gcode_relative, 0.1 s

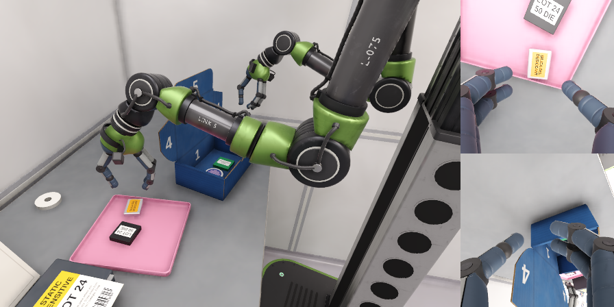R 420 -194 154, 14 37 -92, -93 37 1, 30, tips 0 -24 146, 12 23 146, -12 23 146. L 521 297 96, -1 0 -100, 85 52 -1, 57, tips 0 38 146, 12 -36 146, -12 -36 147. Base. Camera 108 674 512, 33 -78 -53, -91 -42 6

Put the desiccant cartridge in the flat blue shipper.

T1 G91 G1 X0.0 Y0.0 Z0.0 A0.0 B0.0 C0.0 S30.0
T2 G91 G1 X-0.2 Y0.0 Z-5.1 A0.0 B0.0 C0.0 S56.4
T2 M100 (thumb) 0.0 -1.0 0.0
T2 M100 (index) 0.0 1.2 0.0
T2 M100 (middle) 0.0 1.2 0.0
